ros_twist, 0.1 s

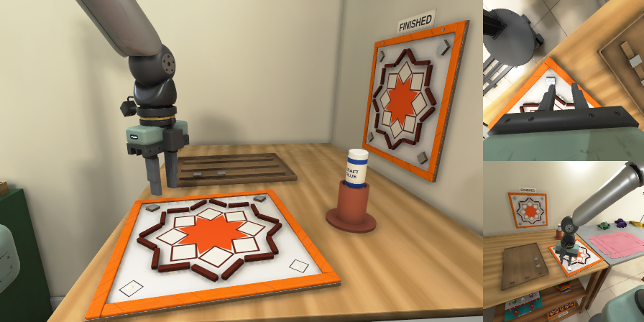R 365 277 825, 0 0 -100, 54 84 0, 31. Base. Camera 492 -230 1024, 5 96 -29, 100 -5 -1

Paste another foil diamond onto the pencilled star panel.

twist: {linear: {x: 0.098, y: 0.136, z: 0.033}, angular: {x: 0.00, y: 0.00, z: 0.67}}
gripper: {position: 0.031}
cmd_vel: {linear: {x: 0.000, y: 0.000}, angular: {z: 0.00}}
